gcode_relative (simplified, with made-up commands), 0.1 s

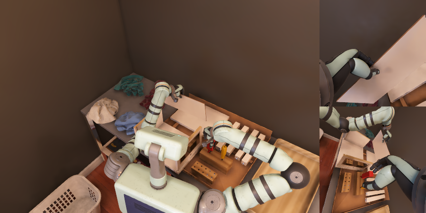R 348 -107 421, 0 0 -100, 75 66 0, 40, tips 13 13 104, 18 66 106, 3 66 106. L 651 162 371, 27 -10 -96, -94 20 -29, 0, tips 14 -32 104, 18 -42 105, 5 -43 104. Base. Camera -373 -312 1373, 62 38 -69, 45 -89 -9

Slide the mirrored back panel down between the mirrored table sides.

T1 G91 G1 X0.0 Y0.0 Z0.0 A0.0 B0.0 C0.0 S40.6
T2 G91 G1 X-15.6 Y5.5 Z9.2 A-0.4 B-0.7 C-0.5 S0.0
